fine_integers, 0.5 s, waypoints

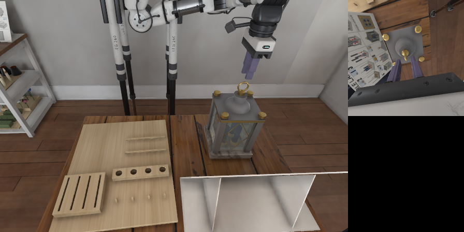R 653 352 344, 0 0 -100, -100 3 0, 26. Base. Camera 1183 65 646, -74 8 -67, 8 100 3
65255,35152,34393,21816,-22550,5,2610,0,0,0

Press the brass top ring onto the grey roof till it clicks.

59470,35141,41637,21816,-22541,38,7033,1,-4,1
